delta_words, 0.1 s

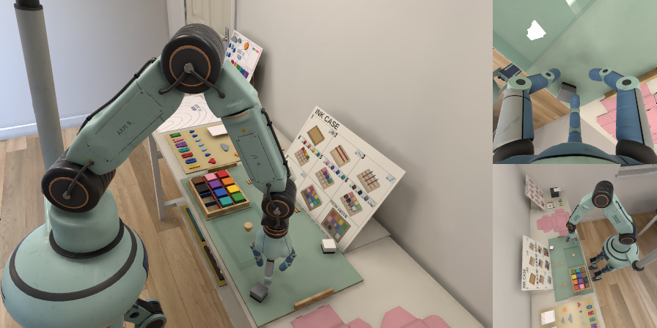R 93 776 599, 0 100 1, 74 0 -67, 51, tips 0 -34 147, 29 17 146, -29 17 147. Base. Camera 836, 2 59 81, 100 -4 0

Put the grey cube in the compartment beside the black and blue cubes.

R left 5 down 4 near 10 cw 8 close 1t500500500i500500500m500500500 B500500500
